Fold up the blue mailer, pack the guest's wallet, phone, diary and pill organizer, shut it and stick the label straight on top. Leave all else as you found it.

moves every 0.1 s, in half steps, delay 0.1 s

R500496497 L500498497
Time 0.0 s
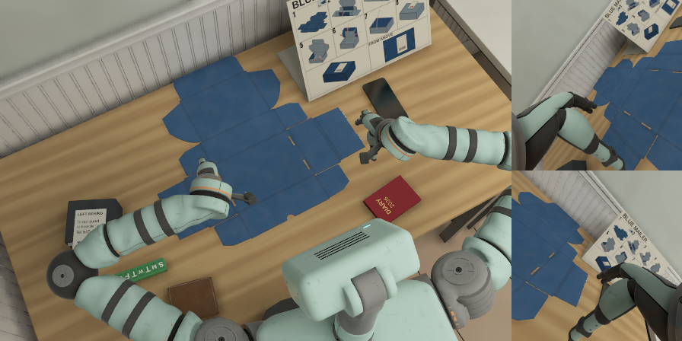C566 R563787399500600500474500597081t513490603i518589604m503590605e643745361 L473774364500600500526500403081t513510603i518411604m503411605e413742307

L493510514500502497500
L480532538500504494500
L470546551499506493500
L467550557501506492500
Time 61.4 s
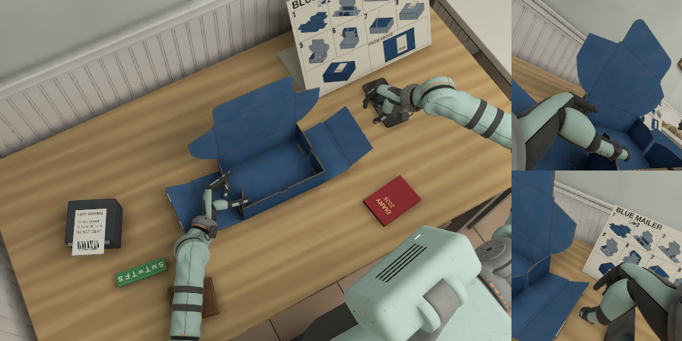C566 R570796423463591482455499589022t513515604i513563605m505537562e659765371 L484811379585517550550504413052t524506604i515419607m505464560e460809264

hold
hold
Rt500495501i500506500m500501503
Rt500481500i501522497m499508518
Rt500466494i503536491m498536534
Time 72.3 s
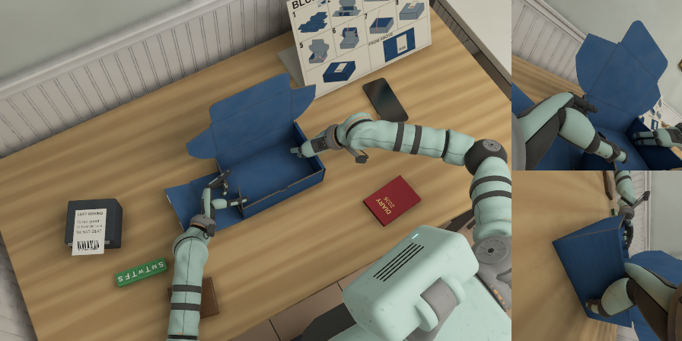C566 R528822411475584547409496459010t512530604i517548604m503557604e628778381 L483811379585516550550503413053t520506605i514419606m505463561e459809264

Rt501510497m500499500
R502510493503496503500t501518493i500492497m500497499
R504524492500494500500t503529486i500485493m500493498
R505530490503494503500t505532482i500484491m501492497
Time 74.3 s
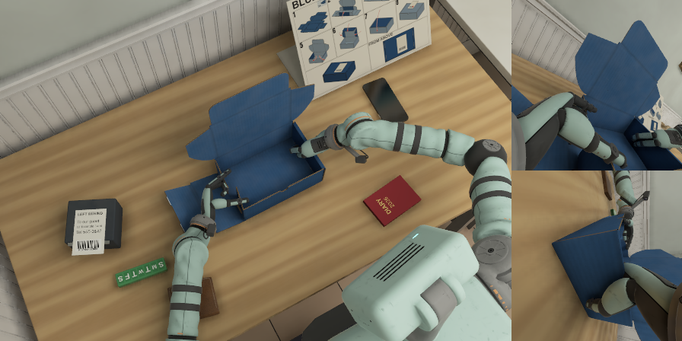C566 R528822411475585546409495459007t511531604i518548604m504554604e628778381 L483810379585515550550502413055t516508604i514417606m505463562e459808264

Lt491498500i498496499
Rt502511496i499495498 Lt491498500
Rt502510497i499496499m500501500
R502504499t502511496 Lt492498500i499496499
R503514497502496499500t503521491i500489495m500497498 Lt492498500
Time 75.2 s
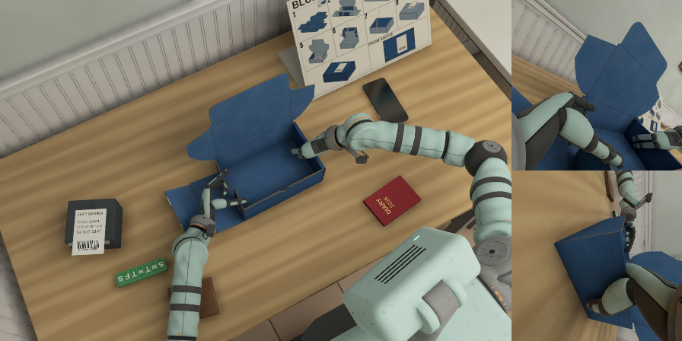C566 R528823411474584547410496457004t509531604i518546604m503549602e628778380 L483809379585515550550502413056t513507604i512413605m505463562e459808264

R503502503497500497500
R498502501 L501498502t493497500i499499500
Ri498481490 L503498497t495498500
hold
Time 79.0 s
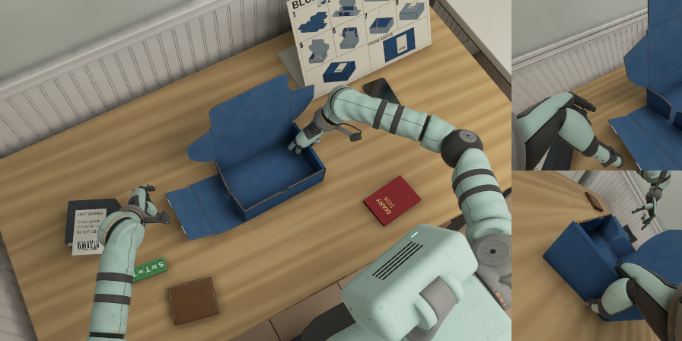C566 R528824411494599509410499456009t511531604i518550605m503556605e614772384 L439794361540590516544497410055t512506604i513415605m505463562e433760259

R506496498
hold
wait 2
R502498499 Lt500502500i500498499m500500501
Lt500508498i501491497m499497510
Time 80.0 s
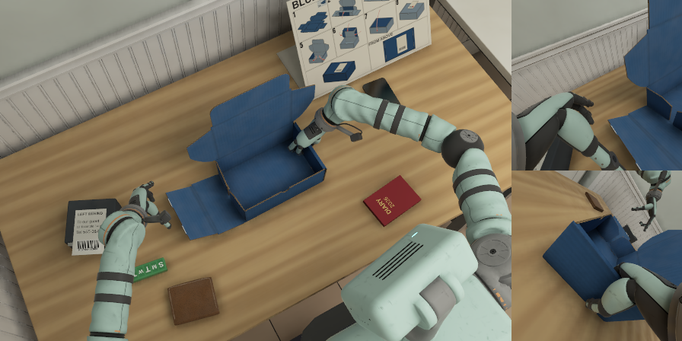C566 R528824411494599509410499456009t511531604i518550605m503556605e614772384 L440794362540590516544497410081t512520599i515403600m504444592e433760259

Lt499505494i501493493
Lt499502497
hold
L503498500t502501499e500494506
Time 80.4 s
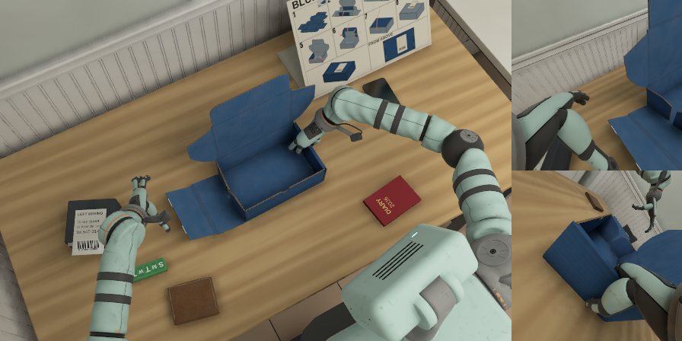C566 R528824411494599509410499456009t511531604i518549605m503556605e614772384 L440794362540590516544497410081t511531589i517390590m503390591e433760259

Le498476504
Le498470504
Le498474504
hold
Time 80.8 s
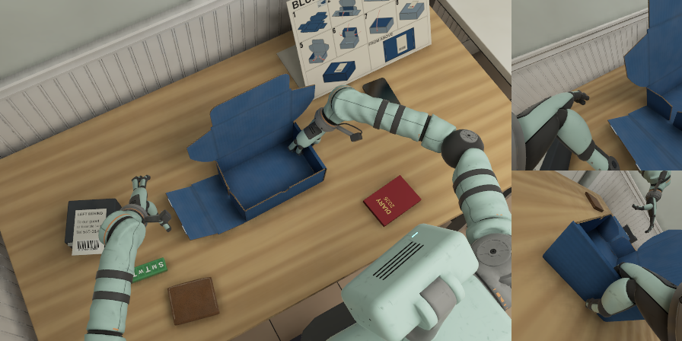C566 R528824411494599509410499456009t511531604i518549605m503556605e614772384 L440794362540590516544497410081t513531589i517390590m504390591e433755259

hold
hold
Rt500504499i499496499 L494552492507500499500t500497503i500505504m500503503
Rt500509498i499493498m500498500 L487606485516500497500t500491507i500511508m500508507
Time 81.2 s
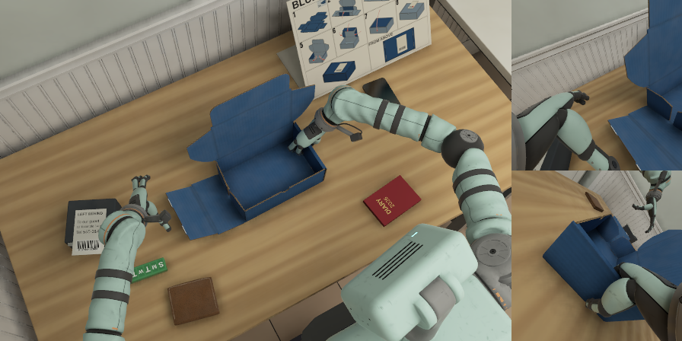C566 R528824411494599509410499456009t511531604i518549605m503556605e614772384 L440796362540590517544498410081t513531589i517390590m504390591e433754259

Rt501514495i499490496m500497499 L490624488513500497500t500488509i500514510m500512509
L502616499510500499500i500514509m500512509
Ri500489496m500498499 L532568513521500503500t500494505i500513508m500513508
Rt502515494i499487494m500498499 L561518522535498507500t500496503i500513506m500513506
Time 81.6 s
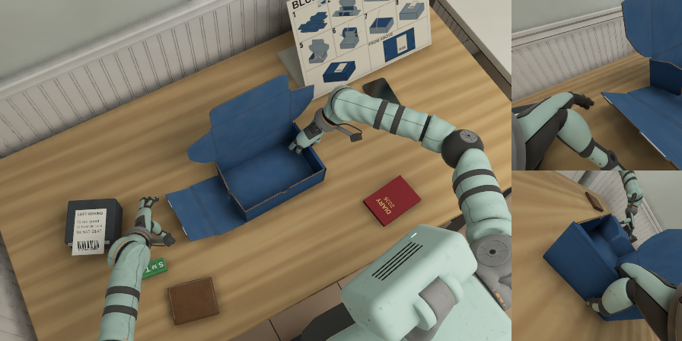C566 R528824411494599509410499456006t510533604i517549605m503553604e614772384 L438820361542587524543504410081t513521597i517403600m504400600e435768256

Rt502518493i499485494m500497499 L570492524543494513500t500496502i500511503m500513503e535596476
Rt502520491i499483492m500496499 L566484520544486518500t500495502i500504501m500505501e565646471
Rt503519492 L553482516538474523500t500492503i500503500m500505500e598664483
Rt503520491i498483492 L544480515529466528500t499492504m500503500
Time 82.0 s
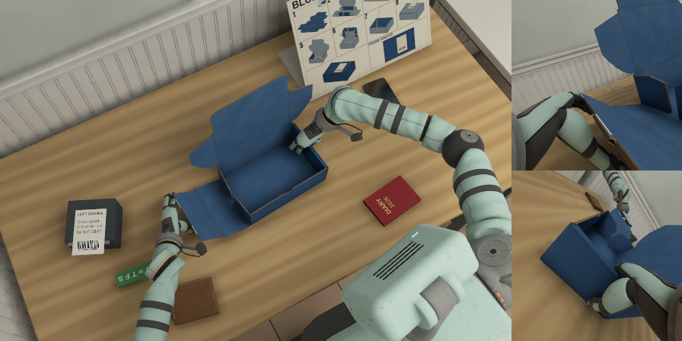C566 R529824411494599509410499456004t510533604i520549605m503552603e614772384 L453821367530579554547537420081t513515601i517416605m504414605e442788251

Rt503524489i496483492m501496499 L545474517520466527500t499490503
Rt504527486i496481490m501494497 L549466521511474525500t500495501i500506501m500503500
Rt505520491i501484492m500497498 L553454526501496523500t500483503i500514501m500508500
Rt506519492i502484493m500497499 L554448530496520519500t500498500i501500500m500501500
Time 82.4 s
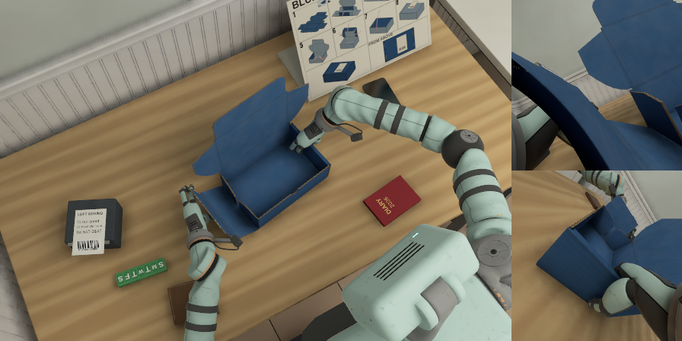C566 R529824411494599509410499456004t507534603i516548604m504552603e614772384 L462814372503574567552556435074t513505604i517420606m504418605e466814254

Rt506522490i499483493m500496499 L554454530493538519500i501495499m500498500
Rt506525487i499482491m500495498 L553462529491546518500t500505499i501490499
Rt506523489i500484492m500497498 L548476525490550516500i502494499
Rt506526487i497483491m500495498 L542488522489552515500i503496499
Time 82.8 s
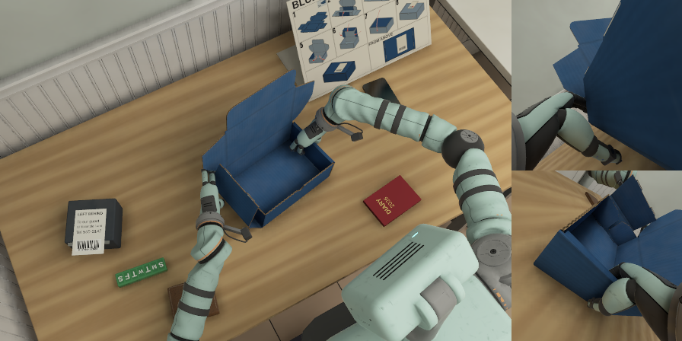C566 R529824412493599509410498456004t509533603i519547604m504552603e614772384 L473806378510579561523558422073t513503604i513417605m504418605e456805263

Rt508529484 L537498519488552513500i506498500
Rt507528485m500492497 L531504518483552514500i507498500
Ri496480491m500492497 L527510516475548516500i508500501
L530520517467542520500i511504502
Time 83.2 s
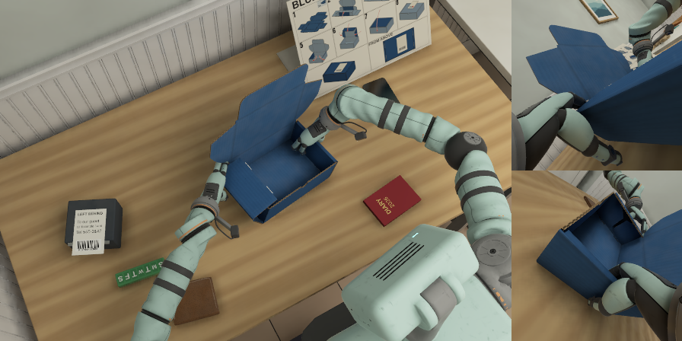C566 R530824412489599507411493455004t510535603i519549605m504553604e616774384 L478806382522586547488550414076t513504604i509412603m500418605e441782271

R502498499500500500500 L503496497504496499500t500503500i513504503m503496500e505518496
L504496499500498500500i515506504m504495500e501504502
L502504506488512510500t500502500i510504503m503496500
Li508504502m501499500
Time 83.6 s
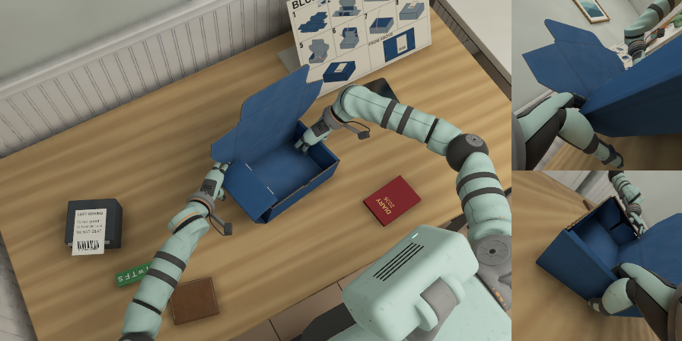C566 R531824412486599505412490455004t509534603i518548604m504552603e617775383 L477807383524588541483545413080t512507604i518414605m503415605e438773275

hold
hold
Li505501500
Li504500500
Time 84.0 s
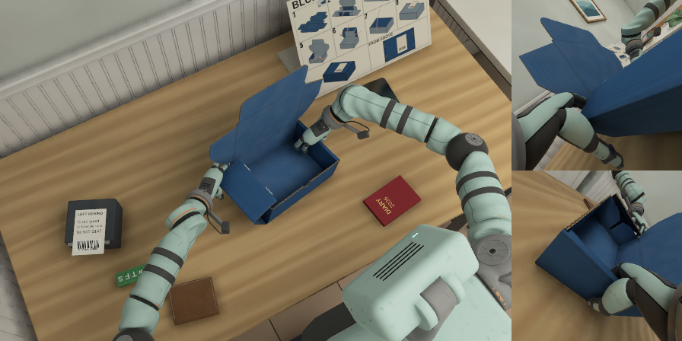C566 R531824412487599505411491455004t509534603i518548604m504552603e617775383 L476807382524589540481545412079t512507604i520417606m504414605e438769276

R493496495503502495500 L503504503
R489496493504502492500 L481514511i503499500
R488494492505502490500 L460520515
R489494493505504490500t509530484 L450520516i502500499
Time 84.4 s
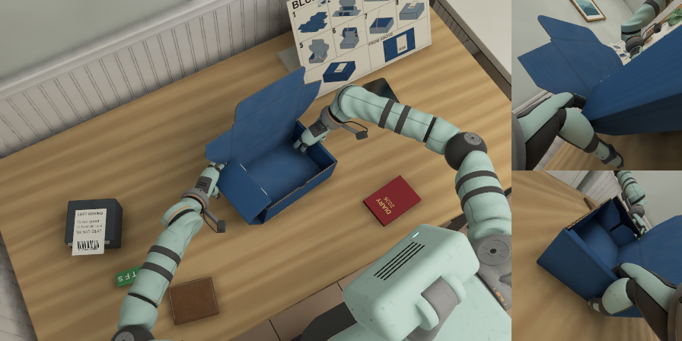C566 R530824412489599506411493455004t509534603i518548605m504552603e616774383 L473809384524589539480544412079t513506604i522416606m504414605e438768277

R490494495504502492500 L448516513498498501500i501500499
R493494495504502492500 L447514503502494499500t500497501i497498500m500501500
R495494494502502493500 L447508490504490499500t500492502i495499500m500502500
R494494492502502493500 L449498477507484496500t500491502i496500500m500503500
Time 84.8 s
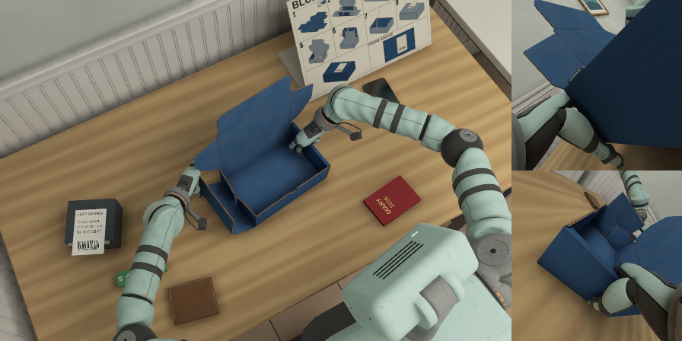C566 R528824411496600508410500457003t509535603i518549605m504552603e614772384 L461814386523588540483545412077t512506605i521417606m504415605e439770277

Rt508526486 L459492470506478495500t500502499i498499499m499500500
R499494496502500499500t508523488i498483492m500495498 L477494470506478495500m500499500e488476471
Rt507520491i499485494m500496499 L494494474508480494500e497510469
R502498499 L512498477509480492500m500499500e515574459
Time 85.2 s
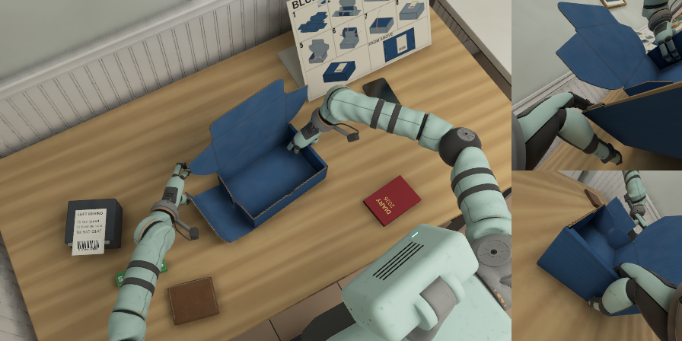C566 R527823411498600509410502457004t508535603i515549605m504553604e612771385 L453813381520585548498549413075t512504605i518418607m503416605e436768270

Rt509520491i502485494 L519498479509476492500e536616456
L515496477509470492500i500496499e552620459
L515496477512470492500
L517498477512472492500
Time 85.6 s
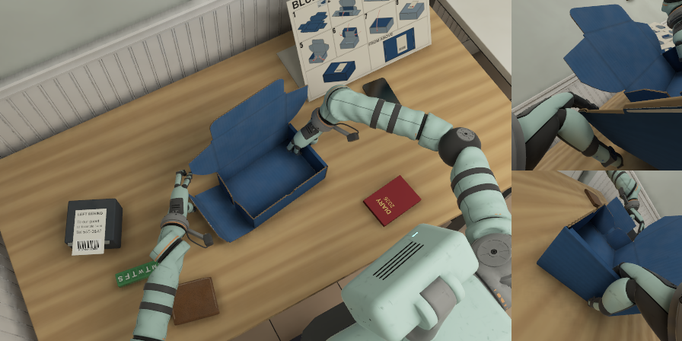C566 R527823411498600509410502457004t509534603i517549605m504553604e612771385 L455813377516581556515554417077t512506604i518418607m503415605e443788260

L519500479511472491500
L519500479509472492500
L519498479509472492500
L513498484506480495500
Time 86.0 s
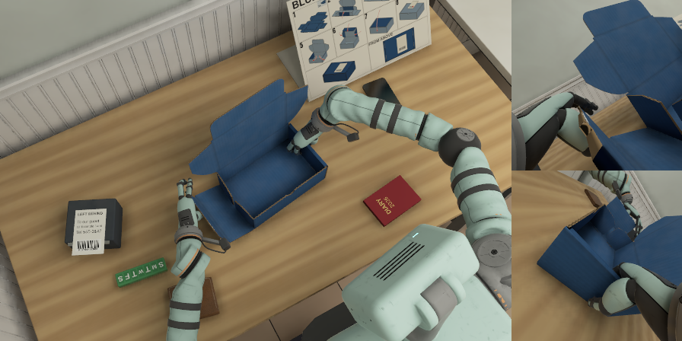C566 R527823411498600509410502457004t509534603i517549605m504553604e612771384 L458812372507575565538559428079t512506604i518415606m503415605e457807254

L508498494
Lt502500501
hold
Rt507517493i500487495
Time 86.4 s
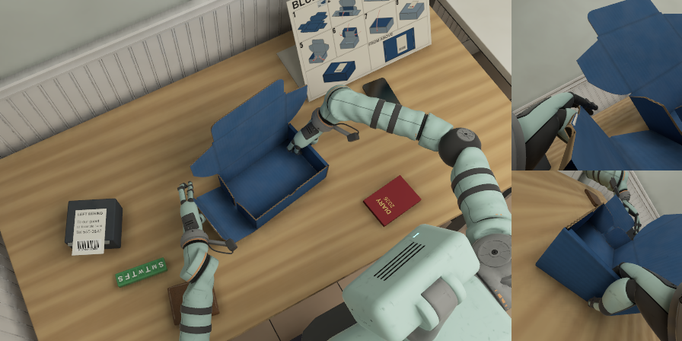C566 R528823411498600509410502457004t509534603i517549605m504553604e612771384 L459812370505574567543559432079t511507604i518415606m503415605e465813253

Rt503507497i500495498m500498499 L496498493t503499500i499501499
Rt500499500i500501500m500501500 L490500485i499501499
R499496498500494500500 L484500482i499501499
R496496501500488500500t501499500i499502500m500502500 L483498480t501500500i500498498
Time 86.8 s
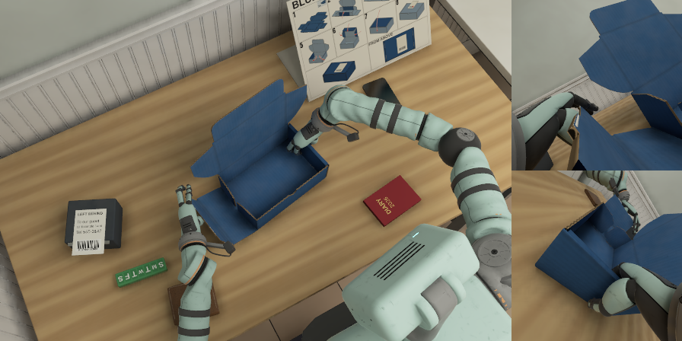C566 R527823411498600509410502457007t508532603i517550605m504554604e612771384 L458813368505574567543559432077t514506604i517418606m503415605e464813252

R494496502500482500500t501498500i500502500m500503500 L485498479i500496497
R494496502500480500500t501495500i500504500m500505500 L485500479t499501500i500496498
R494496502500482500500t503491500i501505500m500504501 L489502478500498497500
R494498502502484499500t503493501i501503500m500502501 L493502477499498496500i501499500
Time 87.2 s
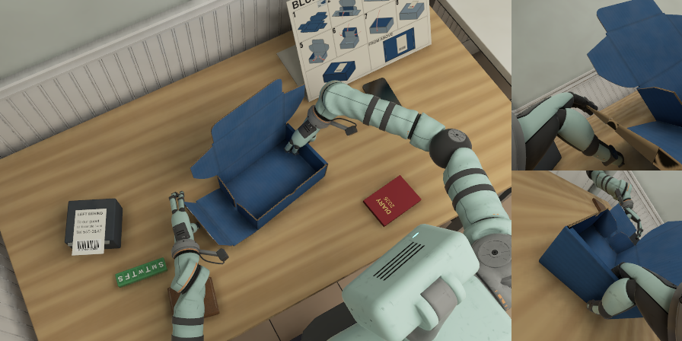C566 R526823412497600508417502445014t509529604i517553605m504557604e607771384 L454813364505574567544559432079t514506604i517416605m503415605e462811247

R497498500502488499500t503495501m500499501 L497502484
R500496497500496500500m500497501 L500498494
Rm500497500 L502496499500498500500
Rt501500500
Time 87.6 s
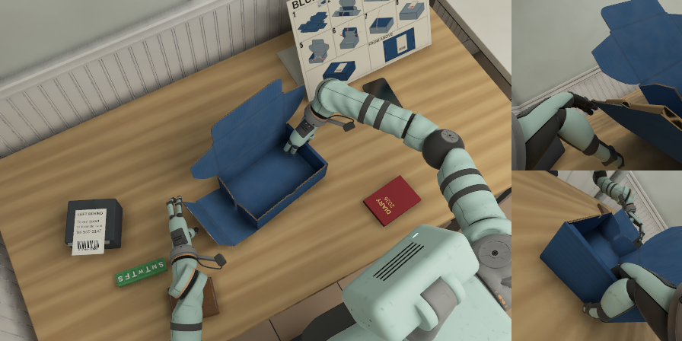C566 R525823412497600508421502439021t512523605i518556605m504557605e603771384 L453814361505574567545558432079t513507604i518415605m503415605e462811244

hold
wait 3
L500496497
hold
hold
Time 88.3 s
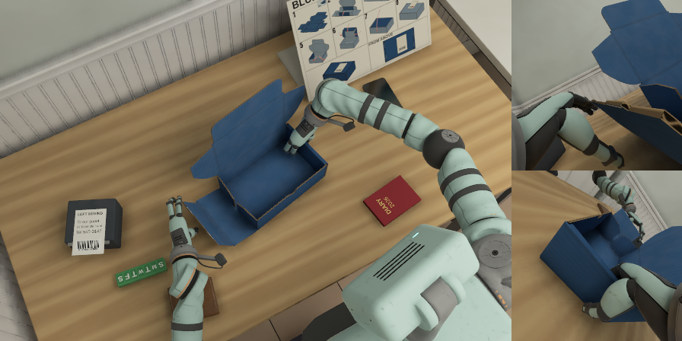C566 R525823412497600508420503439020t513523605i518556605m504556605e603771384 L453814361505574567546558432079t513507604i518415605m503415605e462811244

Rt500502500i500498500m500499500 L505500490499498496500
R502498499501500502500t500505500i500495500m500495500 L510504481498496491500
R503500497509500508500t500505500i500495500 L513506478498494491500
R506502495519500513500t500505500i500495500m500495500 L514504480498494491500
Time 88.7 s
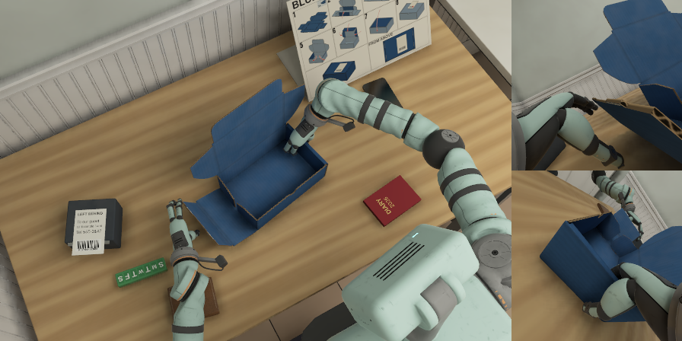C566 R525823412496600509420502440017t513524605i518554605m504554605e603771384 L454815359507575566549556433079t513507604i518415605m503415605e464812242

R506500495524498519500t500505500i500495500m500495500 L517504483495494491500
R506500495527498522500t500505500i500495500m500495500 L518506484495494491500
R506500495528500521500t500500499i500494500m499500500 L520508486498492491500
R505502493528500521500t501512496i499492497m500496498 L522506489499492493500
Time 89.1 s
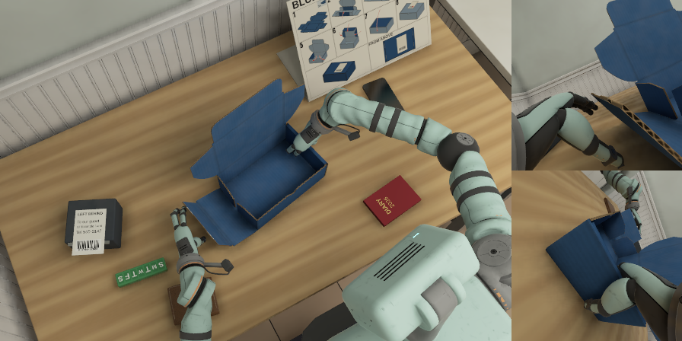C566 R525824412483595526421503439007t512529605i518549606m504549606e613775383 L457817355509576564556550434079t513507604i518415605m503415605e468815240

R505502493527498522500t503525488i499485492m500492495 L522504495499490498500
R505502496524498519500t505535480i498479488m501489494 L521502500500488503500
R504506499516498510500i498480489e518512493 L519500507501490504500
R503512500t504534481 L516500510502492506500
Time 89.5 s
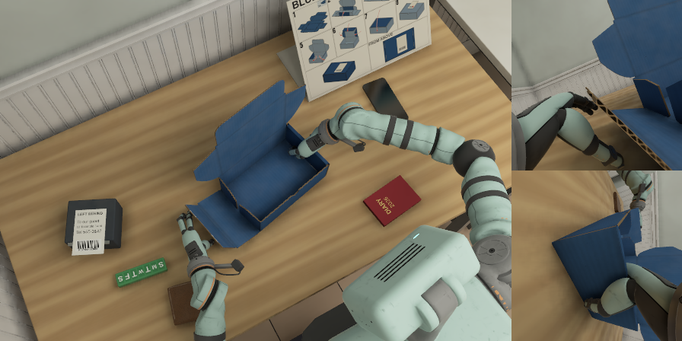C566 R525823411470585544420503440004t513530604i519546605m503547604e622779381 L461818354505576565562549438079t513507604i518415605m503415605e477820241

R503514500505500503500t504533482 L511500507501494504500
Rm500490495
R503512500507498505500
hold
